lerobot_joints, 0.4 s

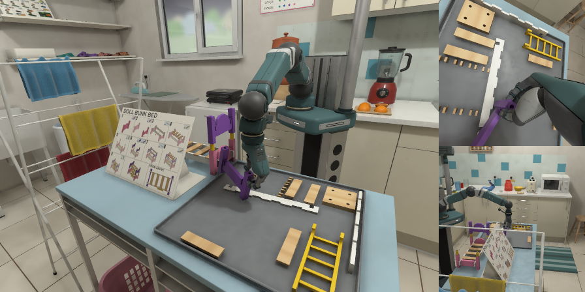R joints -39 57 57 65 -58, 548 374 102, 8 -59 -80, -10 79 -60, 19, tips 16 30 124, 22 63 125, 4 64 124. Torso joints 637. Base. Camera 850 930 462, -32 -87 -37, -93 36 -4
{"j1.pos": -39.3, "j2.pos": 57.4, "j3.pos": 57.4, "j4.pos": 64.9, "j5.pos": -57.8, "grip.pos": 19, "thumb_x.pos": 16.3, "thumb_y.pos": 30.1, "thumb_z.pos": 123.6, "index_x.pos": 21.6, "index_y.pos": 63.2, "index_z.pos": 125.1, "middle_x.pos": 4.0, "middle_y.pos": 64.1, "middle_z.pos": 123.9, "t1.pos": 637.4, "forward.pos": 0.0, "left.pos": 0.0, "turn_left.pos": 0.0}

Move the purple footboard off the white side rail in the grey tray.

{"j1.pos": -39.4, "j2.pos": 55.5, "j3.pos": 57.6, "j4.pos": 66.6, "j5.pos": -57.7, "grip.pos": 4, "thumb_x.pos": 17.7, "thumb_y.pos": 41.1, "thumb_z.pos": 120.6, "index_x.pos": 20.8, "index_y.pos": 54.7, "index_z.pos": 122.6, "middle_x.pos": 4.1, "middle_y.pos": 61.9, "middle_z.pos": 123.0, "t1.pos": 637.4, "forward.pos": 0.0, "left.pos": 0.0, "turn_left.pos": 0.0}
